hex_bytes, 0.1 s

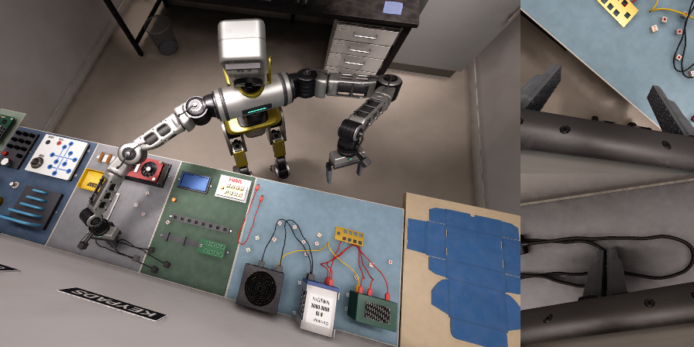R -701 1069 69, -6 90 -44, -99 0 13, 2. L 276 869 303, 11 90 -43, -97 -1 -26, 109. Base. Camera 1935, -5 94 34, 100 5 0

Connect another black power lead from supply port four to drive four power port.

8107FD7D67ED8017F7FFF800800800800800800020800800800
